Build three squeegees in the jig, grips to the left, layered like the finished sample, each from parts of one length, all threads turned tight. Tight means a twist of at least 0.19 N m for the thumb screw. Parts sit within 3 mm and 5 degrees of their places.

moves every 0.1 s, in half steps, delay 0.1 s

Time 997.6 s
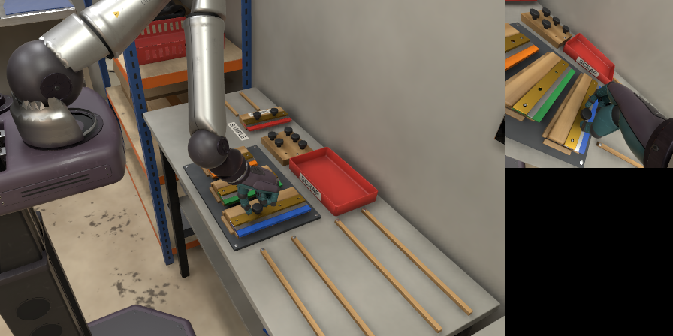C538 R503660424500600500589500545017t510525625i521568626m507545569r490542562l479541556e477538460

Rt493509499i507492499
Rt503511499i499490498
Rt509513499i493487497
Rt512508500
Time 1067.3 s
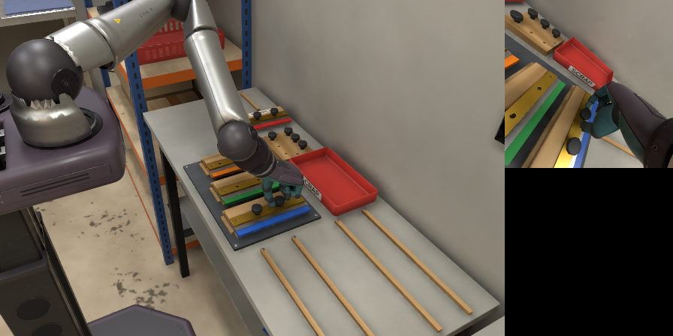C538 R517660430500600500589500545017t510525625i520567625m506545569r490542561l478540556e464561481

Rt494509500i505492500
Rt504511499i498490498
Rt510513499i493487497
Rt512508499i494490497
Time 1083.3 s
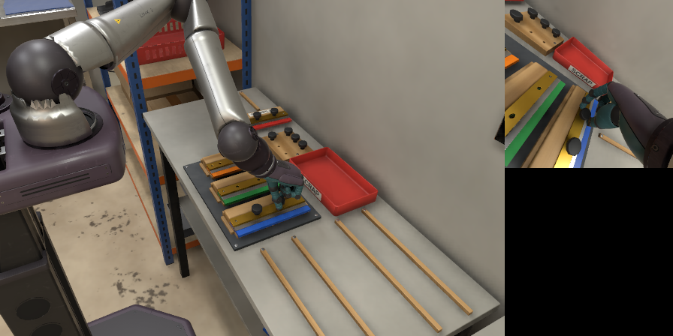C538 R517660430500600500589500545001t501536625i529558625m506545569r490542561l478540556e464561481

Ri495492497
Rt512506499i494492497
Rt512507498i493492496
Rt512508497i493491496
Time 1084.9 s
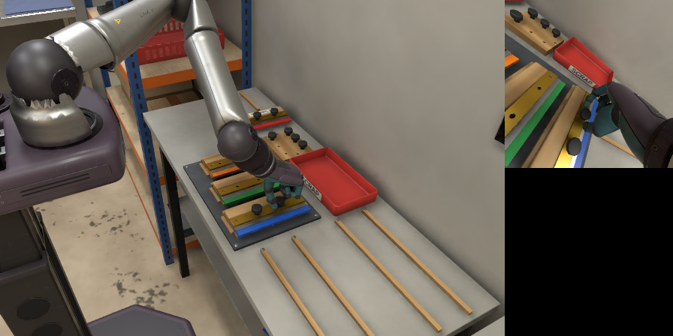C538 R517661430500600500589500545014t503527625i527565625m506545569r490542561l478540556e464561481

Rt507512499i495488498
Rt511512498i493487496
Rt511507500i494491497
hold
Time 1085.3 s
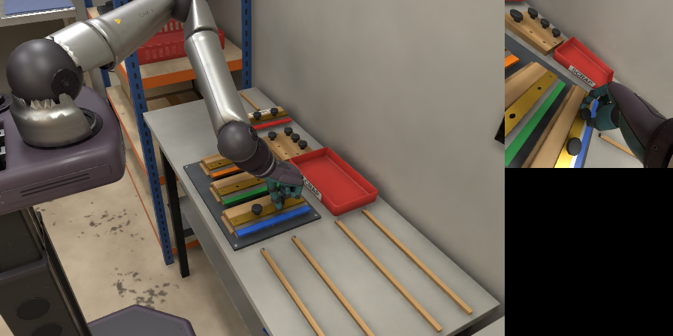C538 R517661430500600500589500545001t501535624i529558625m506545569r490542561l478540556e464561481

Rt511506499i494492497
Rt512508498i494492496
Rt513508497i494491496
Rt512509497i494491496
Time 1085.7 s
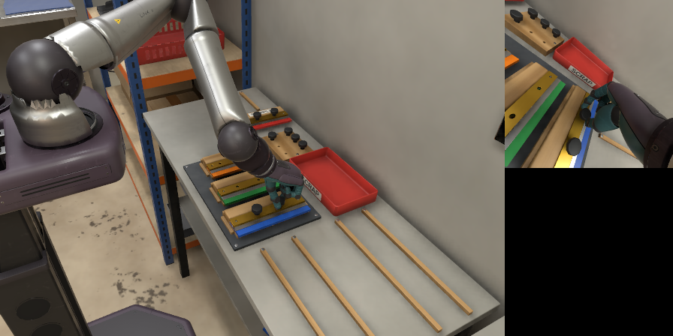C538 R517660430500600500589500545005t504532625i525560626m506545569r490542561l478540556e464561481

Rt512511497i495490496
Ri496489496
Rt510513496i498489496
Rt504499500i497502500
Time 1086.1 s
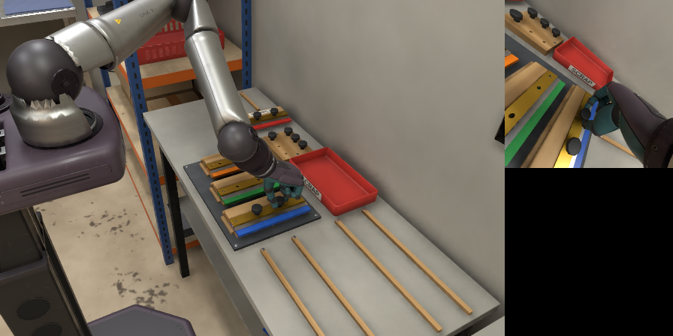C538 R517661430500600500589500545010t511529625i518563625m506545569r490542561l478540556e464561481

Rt503496500i499505500
Rt502496500i500505500
Rt497497500i504503500
Rt490501500i510499500
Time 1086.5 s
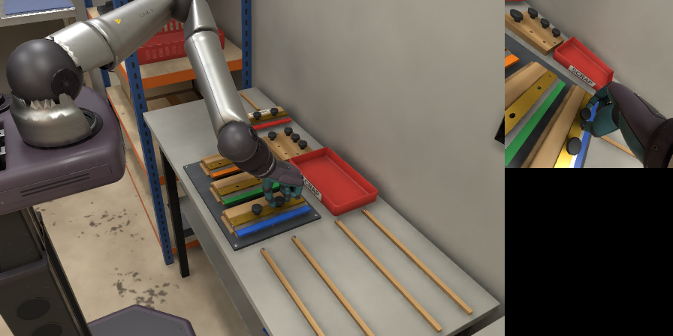C538 R517661430500600500589500545016t514525625i516567625m506545569r490542561l478540556e464561481

Rt485505500i513495500
Rt487508500i512493500
Rt495509499i505492499
Rt504511499i498490498
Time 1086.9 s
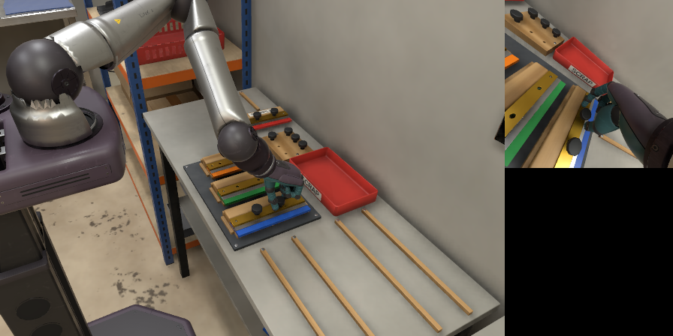C538 R517661430500600500589500545011t500528625i529563626m506545569r490542561l478540556e464561481

Rt510513499i493487497
Rt511508500i494490498
Ri495492497
Rt511507499i495492497
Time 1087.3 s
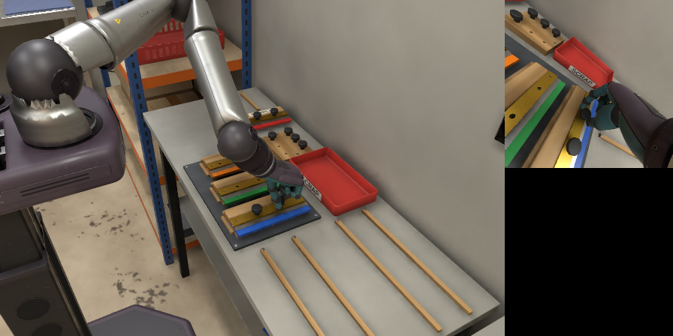C538 R517660430500600500589500545002t501535625i528557626m506545569r490542561l478540556e464561481

Rt512507498i494492496
Ri493492496
Rt513509497i493491496
Rt513510497i494491496
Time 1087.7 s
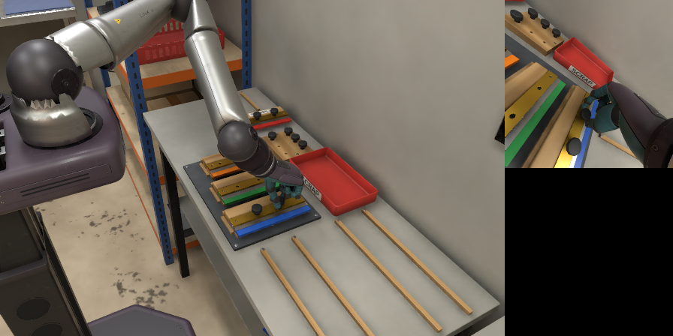C538 R517661430500600500589500545005t504532625i525560625m506545569r490542561l478540556e464561481

Rt514511497i495490496
R498498497500500500500
Rt510512497
Rt507506498i499495498
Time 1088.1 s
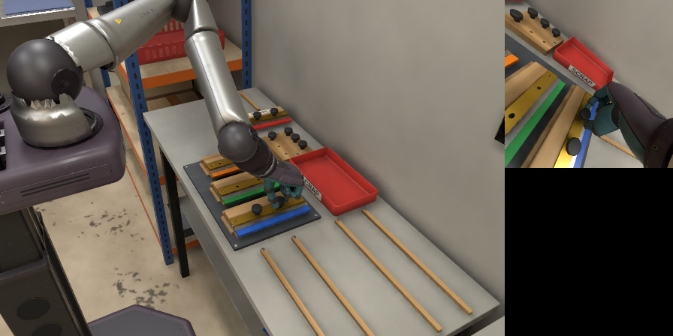C538 R517661430500600500589500545009t508530624i517562625m506545569r490542561l478540556e464561481

Rt507497500i499503500
Rt507494500i499506500
hold
hold
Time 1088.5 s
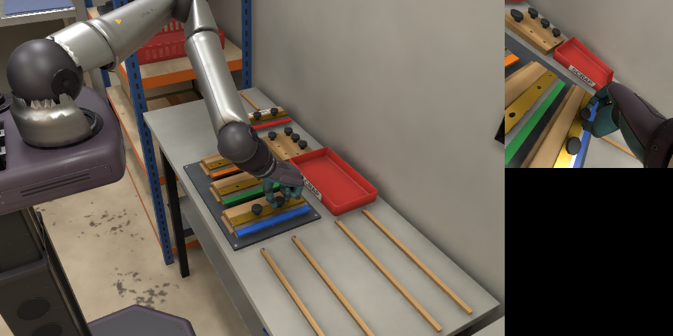C538 R517661430500600500589500545014t512527624i516565625m506545569r490542561l478540556e464561481

hold
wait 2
Ri500501500m500499504r500499503l500500501
Rr500498504l501499503
Ri500501500m500499504
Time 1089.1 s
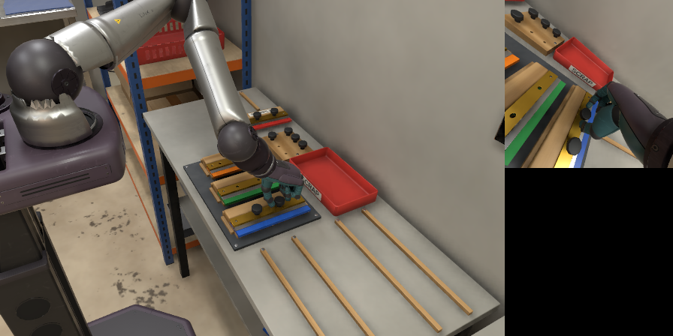C538 R517660430500600500589500545018t514524624i515568625m506545570r490542562l478540557e464561481

R499502498500510500500
R499502498500522500500m500499501r500500501
R499502498500524500500
hold
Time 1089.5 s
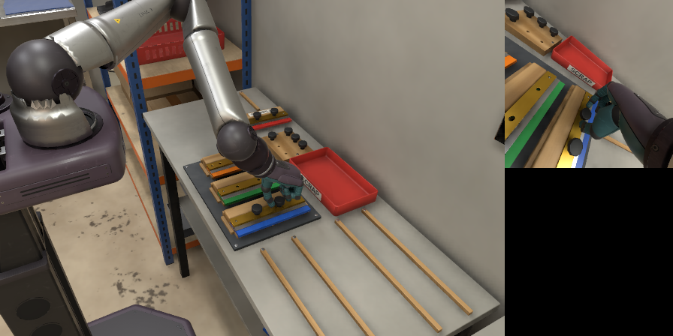C538 R517661430500600500592500540018t514524624i515570625m506544574r491540565l479539559e463561482

hold
hold
Rt501501500i500499500
Rt501504500i500496500
hold
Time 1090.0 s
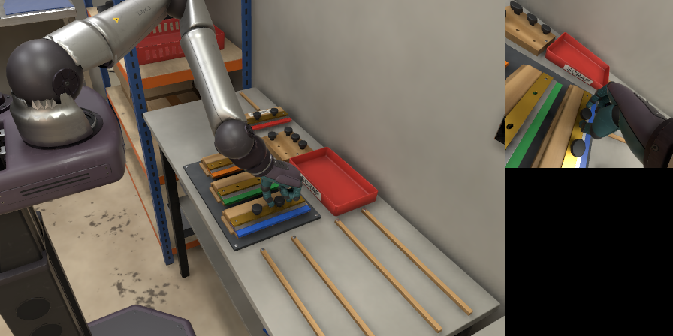C538 R517661430500600500594500534017t515524624i516569625m506543574r491540566l479539559e462560482

Ri500496500
Rt500498500i500496500
Ri500496500
Ri500496500
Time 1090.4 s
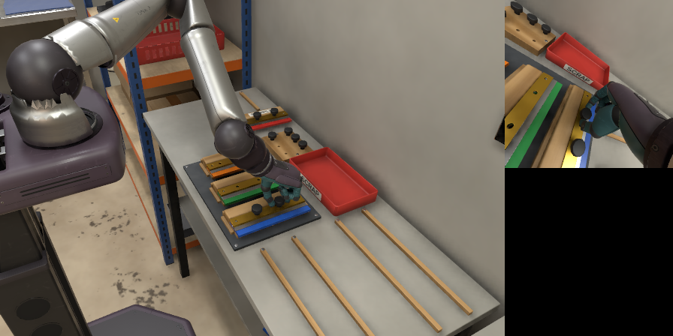C538 R517661430500600500594500534014t515525624i516564625m506543574r491540566l479539559e462560482

R499500498t501512498i501489497m500500499r499500499
Rt503530491i505474489m500500497r499500497l500500498
Rt504539483i507465481
Ri507465481m500500497r500500497l501500497
Rt505540482i508463480m500500497r500500497
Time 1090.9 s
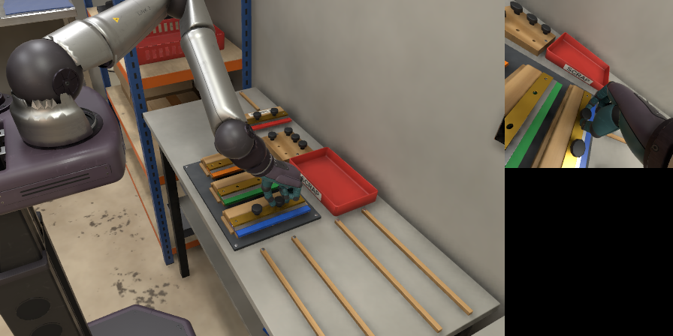C538 R517661430500600500594500534010t515528624i515562625m507543572r490540564l479539558e462560482

Rt505540481i508462479m500500497l501501498
R497500499500508500500t506542479i509460476m500500497r500500497l500500498
R499502498500518500500t506543478m500500497l500500498
R499502498500526500500m500500497r500501497l500500498
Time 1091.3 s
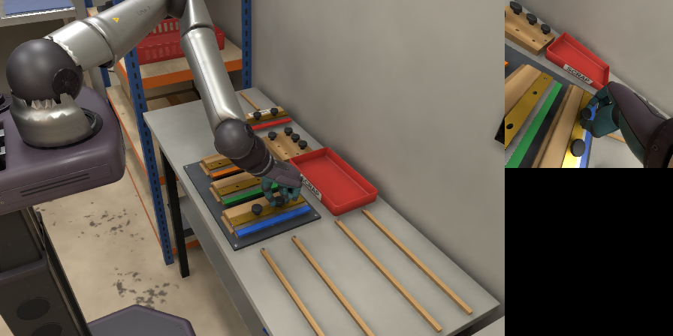C538 R517661430500600500594500533009t514529624i515562625m507544568r490540561l479540555e462559483

R499502498500528500500m500500497r500501497l500501498
R499502498500530500500
R499502498500530500500m500501498r500501498l500501498
R499502496500530500500
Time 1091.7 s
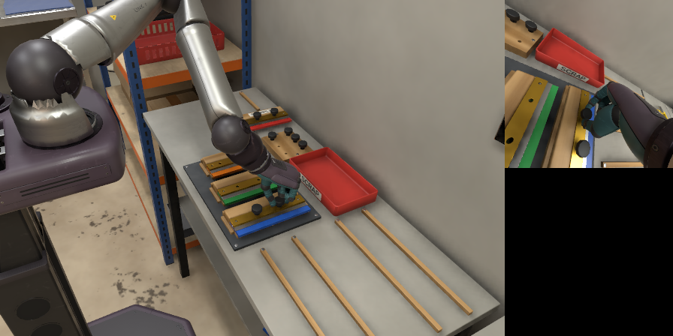C538 R517661431500600500598500518009t511529624i515562625m507544565r490541558l478540553e458557484

R499502496500530500500t512542478m500501498r500501499l500501499
R499502496500530500500
R499502496500528500500
R499502496500524500500t514542479i508461477r500501499
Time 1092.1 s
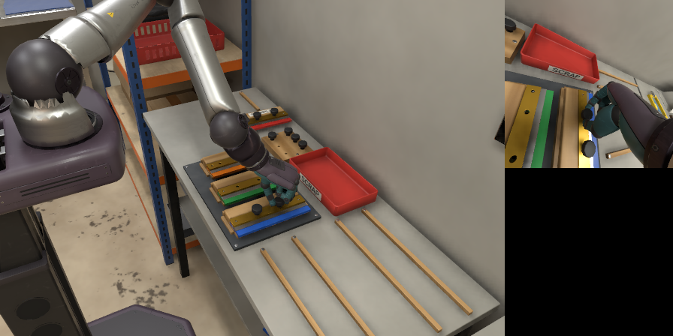C538 R517661431500600501600500500009t509530623i516562625m507545563r490542556l478541551e456553485

R498502494500520500500
R497502495498516501500t517542478
R497502495498512501500
R497502495500510500500
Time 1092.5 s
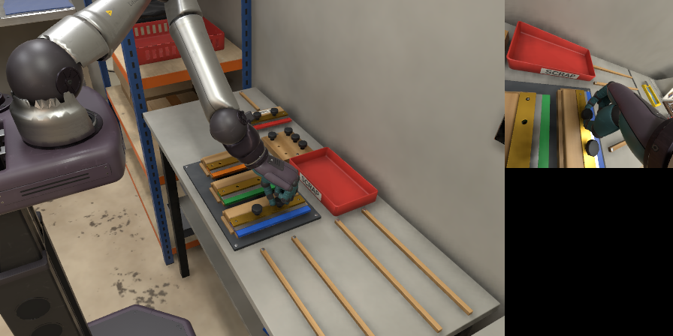C538 R517661431500600501599500488008t508530623i517562625m507545562r490543556l478542551e454551485

R498502497500508500500
R498502497500508500500t518542478
hold
hold
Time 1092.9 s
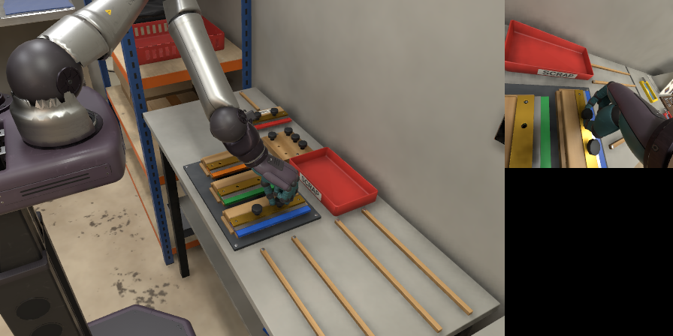C538 R517661431500600501599500483008t508530623i517562625m507545562r490543556l478542551e453550485

Rt519542478i508461478
hold
hold
R498502497500512500500t518543477i508462478e490504507
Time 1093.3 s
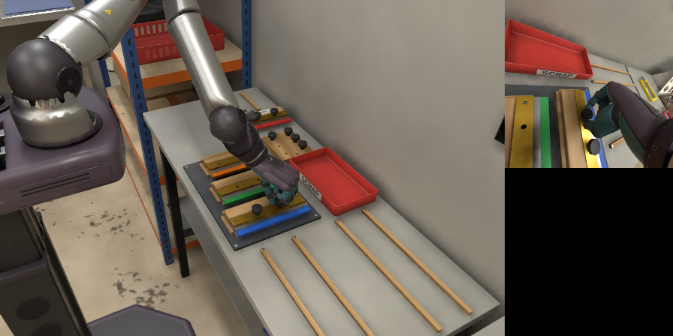C538 R517661431500600501598500482009t510530623i516562625m507545562r490543556l478542551e453550485

R498502497500522500500e482506509
R498502497498526501500e477506513
R498502497498528501500e479504511
R498502497500526500500t518543476
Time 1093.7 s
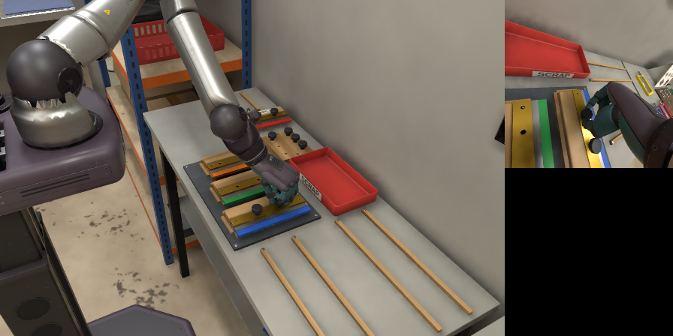C538 R517661430500600500596500473009t511530624i516562625m507545562r490543556l478542551e451551487

R498502497500524500500e491494504
R498502497500520500500
R499502498500516500500
R499502498500514500500e497496499
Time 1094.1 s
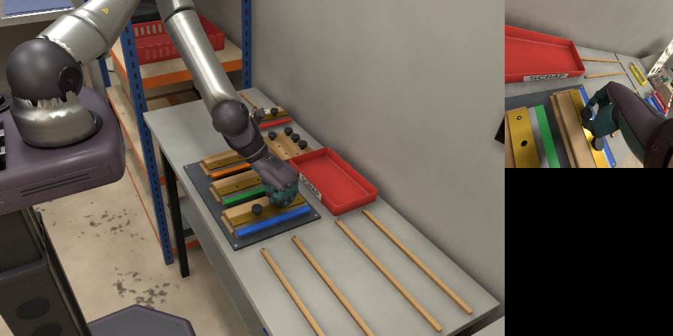C538 R517661430500600500592500460009t511530623i516562625m507545562r490543556l478542551e449550488

R499502498500512500500
R499502498500510500500e495500503
R499502498500508500500e498500501
hold
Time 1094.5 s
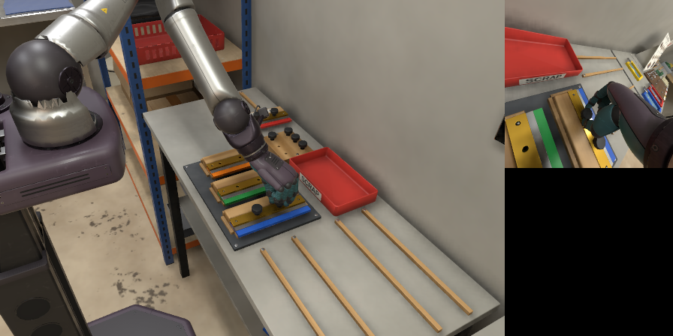C538 R517661430500600500589500455009t511530623i516562625m507545562r490543556l478542551e448549488

R498502497500506500500
hold
hold
hold
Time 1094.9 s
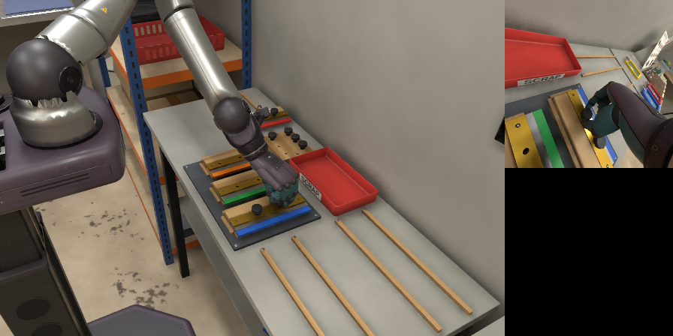C538 R517661430500600500588500453009t511530623i516562625m507545562r490543556l478542551e448549488

hold
R499502498
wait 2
Rt511524492i503479492
Rt500501500i500499500
Rt500498500i500502500
Rt501496500i500504500
Rt503490500i500509500m500499503r500499502l500500501
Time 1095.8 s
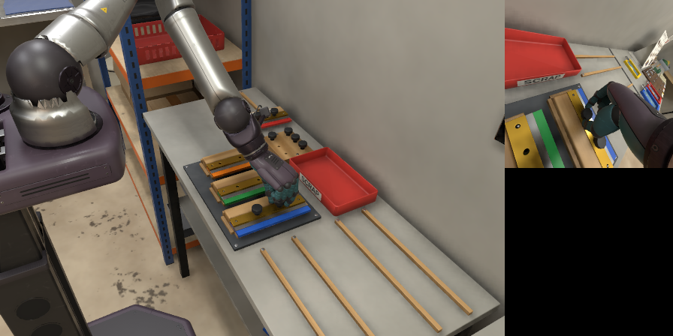C538 R517661430500600500588500452011t509528624i517564625m507545562r490543556l478542551e448549488

Rt504491500i499510500m500499507r500498506l500499504
Rt503495501i498506500m500498507r500499505l500499503
Rt502500501i499501500m500499507r500499503l501498505
Rm499500505r500500502l501500503
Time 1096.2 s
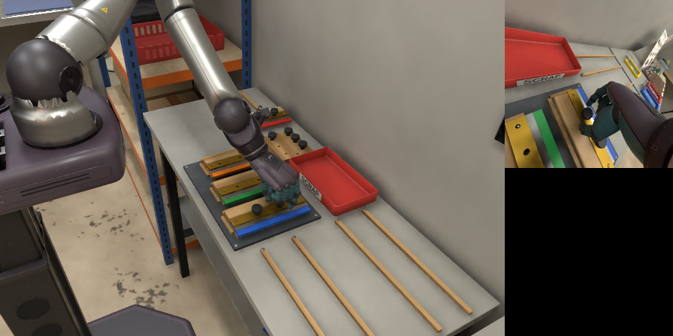C538 R517661430500600500588500452024t513519624i516574625m507543568r490541560l478541554e448549488

Rm499501504r500500502l500500503
Rt501501500i500499500r500500502l500500502
Rr500500502
Rr500500502
Rr500500502l501500501
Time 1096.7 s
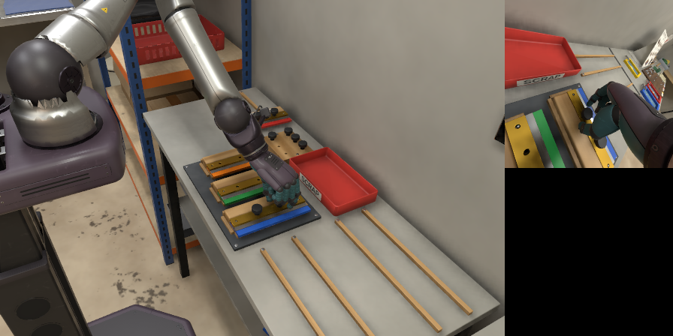C538 R517661430500600500587500452022t515521625i515573625m506544574r490541564l478540559e448549488

hold
Rr500500502l500499501
R498488501
R498466508
R498454530500492500500
R497458562500482500500
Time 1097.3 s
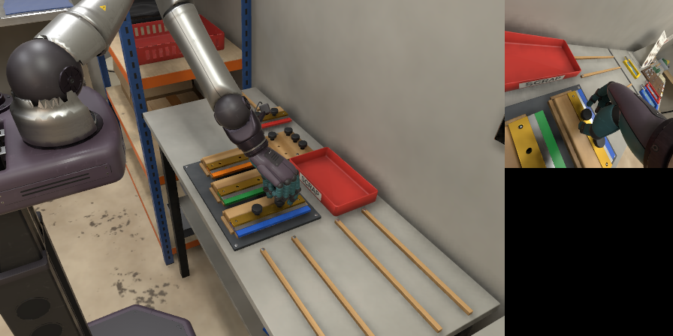C538 R517658432500600500588500452022t515521625i515573625m506544574r490541566l478539560e447546487

R496472586500470500500l501500500
R498486599500462500500
R498494599500458500500
R498498599501458502500
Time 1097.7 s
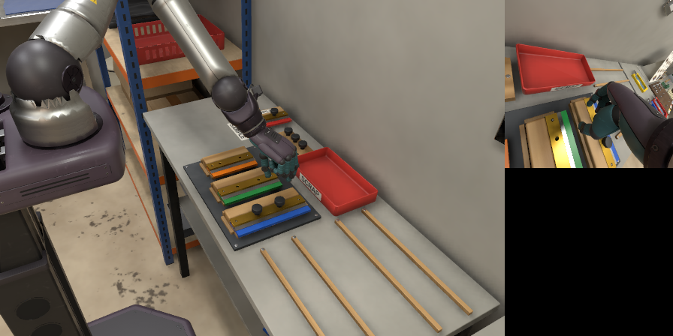C538 R516654447500600500595500469022t515521625i515573625m506544574r490541566l479539560e439539487

R498498599501458502500e464504511
R496498600500458500500e467500507
R496498600502458499500
R496500600502458499500
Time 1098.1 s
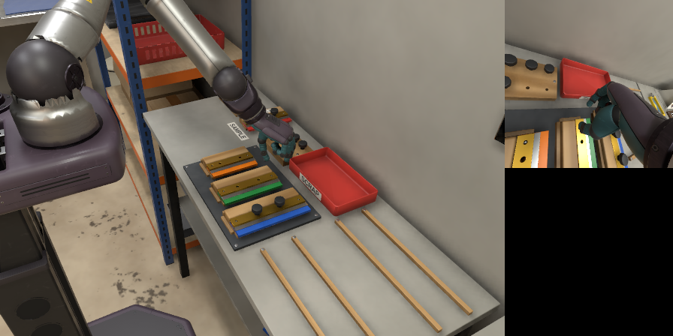C538 R516653465500600499600500494022t515521625i515573625m506544574r490541566l479539560e432540490

R498498599502458499500
R498498599500458500500
R496498600500458500500
R496498600503458501500
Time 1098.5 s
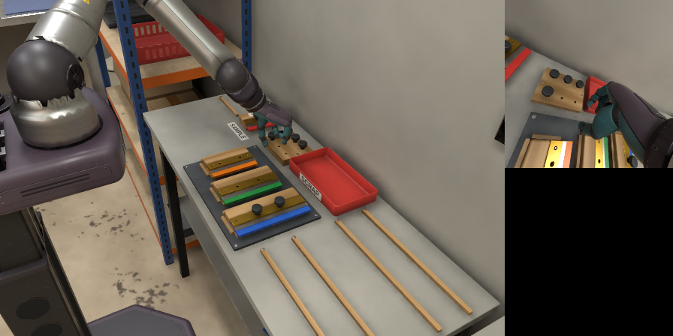C538 R516653483500600499598500520022t515521625i515573625m506544574r490541566l479539560e428541491

R497502595503462501500e504504502
R498510589502468499500
R498520570500478500500
R497530547500486500500
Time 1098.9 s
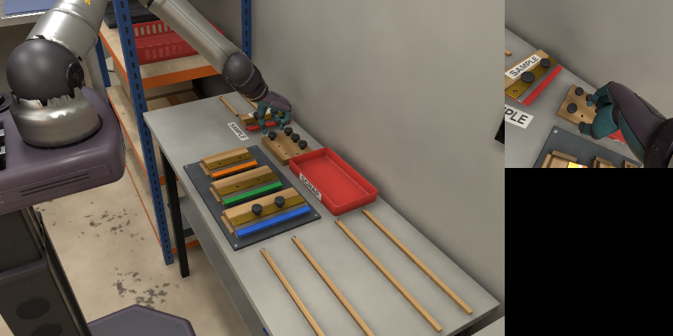C538 R516655501500600500591500541022t515521625i515573625m506544574r490541566l479539560e428542491

R498526523
R498516508
R498506501
hold
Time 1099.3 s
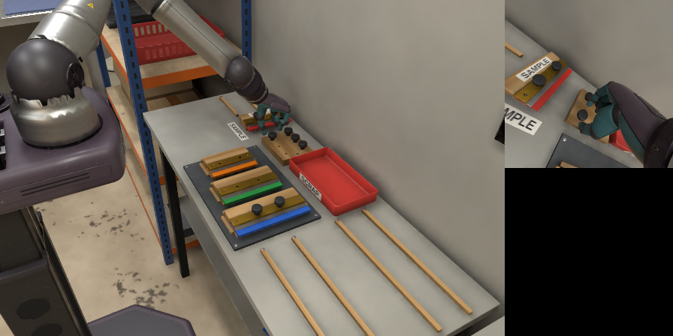C538 R515659505500600500589500545022t515521625i515573625m506544574r490541566l479539560e428546493

hold
hold
R501506497
R503512498
R503516498
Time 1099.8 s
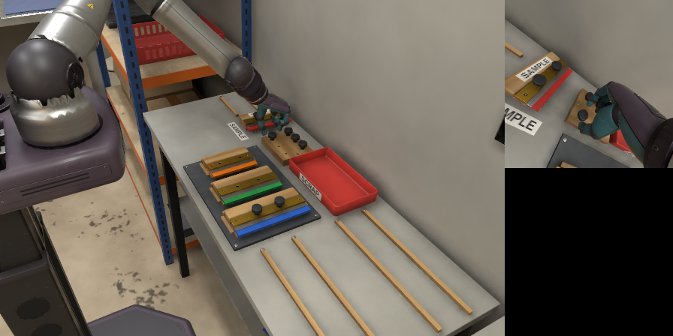C538 R515659505500600500589500545022t515521625i515573625m506544574r490541566l479539560e428547493

R502516499t500506500i500495500
R499512498
R499508498i500495500
Rt500505500i500495500
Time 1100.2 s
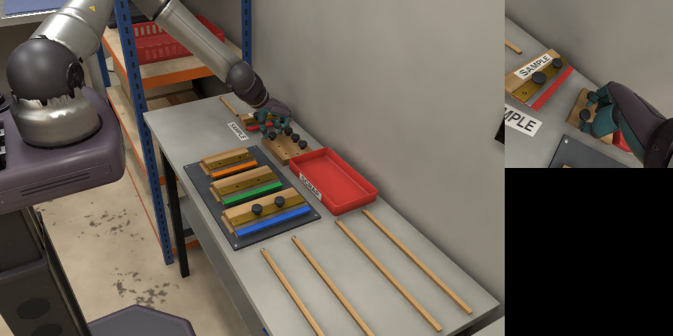C538 R516662506500600500589500545016t515525625i516569626m506544574r490541566l479539560e429550494

Rt500505500i500495500
Rt500500499i500495500
Rt500501500i499499500
Rt500506498i500495498r500500499l500500499
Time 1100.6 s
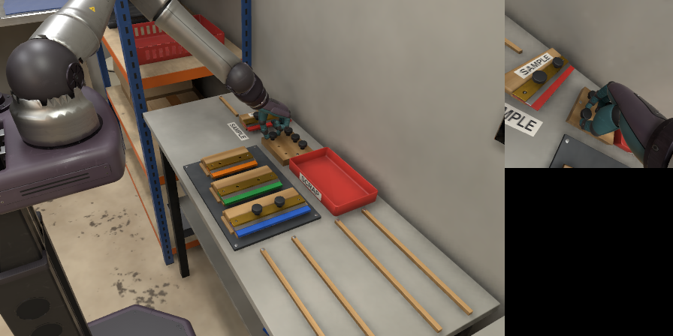C538 R516663506500600500589500545012t515528625i516565626m506544574r490541566l479539560e429551494

Rt501511497i501492497m500500497r500500497l500500498
Rt501514497i502489497l501500497
Rr500500497
Rt501512497m500500497r500500497l501501497
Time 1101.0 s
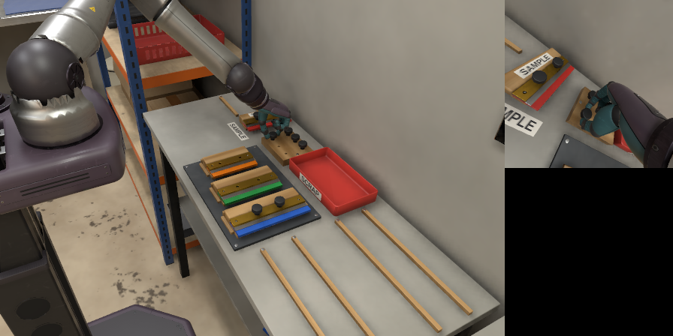C538 R516663506500600500589500545010t515529624i516564625m506544572r490541564l479539558e429551494

R499496498i501489497m500500497
R501478497m500500497r499500497l500500498
R498456494m500500497r499500497l500500498
R491436475
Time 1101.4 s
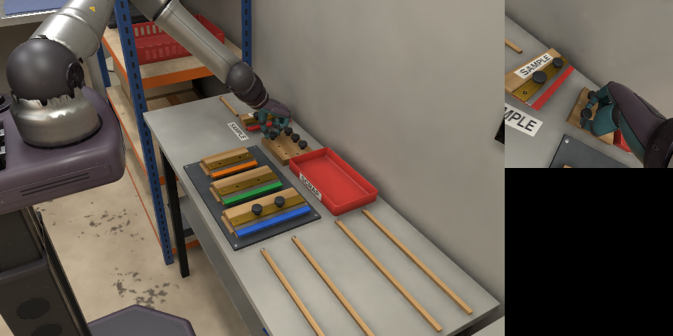C538 R516662506500600500589500545010t515529624i516564625m506544568r490541561l479540555e429550494

R478432452m500500497r500501497l500501498
R466450422
R456474400m500500497r500501498l500501498
R452492386
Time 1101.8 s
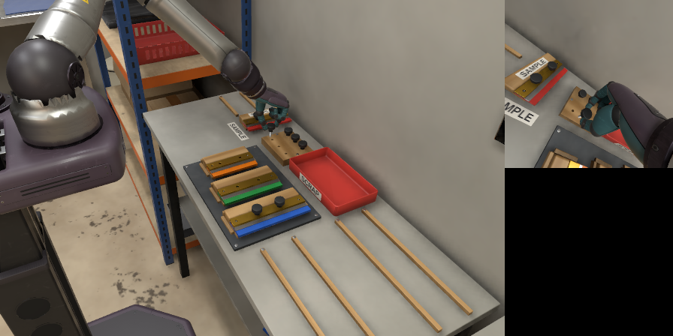C538 R513651499500600500589500545010t515529624i515564625m506544565r490541558l479540553e425541492

R451498381e479518509
R451498381m500501499r500501499l500501499
R451498381
R450500382
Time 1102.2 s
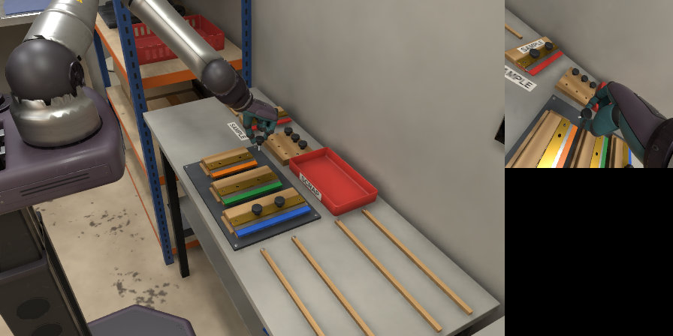C538 R504651479500600500589500545010t515529624i515564625m506544563r490542557l478541551e420544493

R451500384
R456500395
R462502408
R470508429
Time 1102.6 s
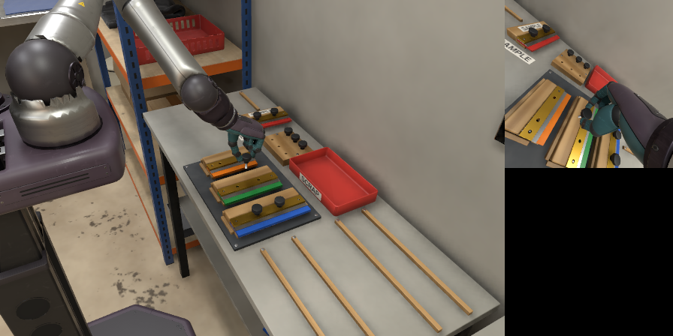C538 R496651459500600500589500545010t515529624i515564625m506545563r490542556l478542551e423549495

R478514448
R488512470
hold
R498502494
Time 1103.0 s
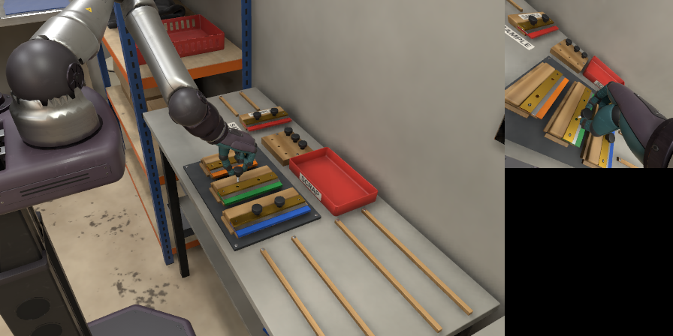C538 R491652449500600500589500545010t515529624i515564625m506545563r490542556l478542551e428555495

hold
hold
R499504498
R499510498
R499512498
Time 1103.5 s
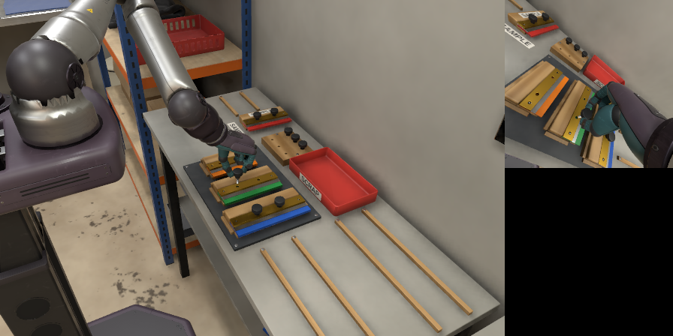C538 R491653448500600500589500545010t515529624i515564625m506545563r490542556l478542551e428556495

R499512498
R499512498
R499512498
R501512497
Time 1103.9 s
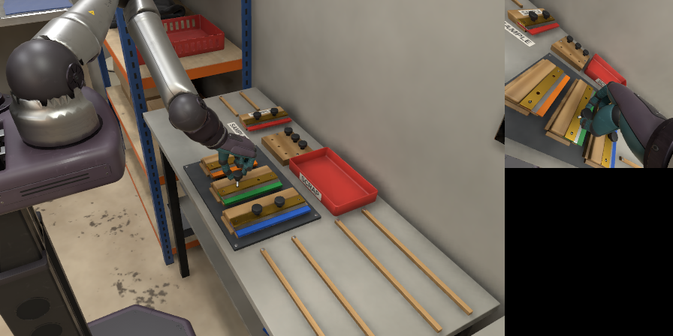C538 R491655449500600500589500545010t515529624i515564625m506545563r490542556l478542551e429558496

R501512497
R499514496
R498514497
R498512497
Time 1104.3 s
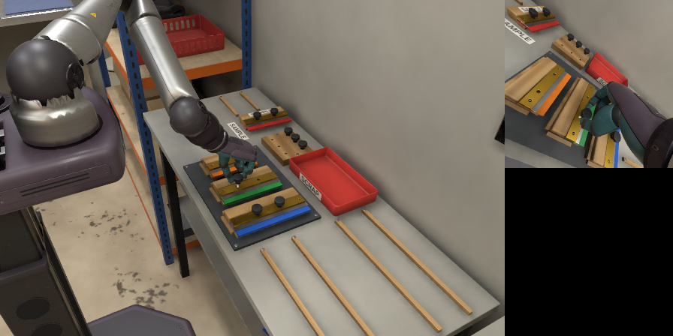C538 R491658449500600500589500545010t515529624i515564625m506545563r490542556l478542551e429561496

R499508498
hold
hold
Rt501511497m500500501r500500501
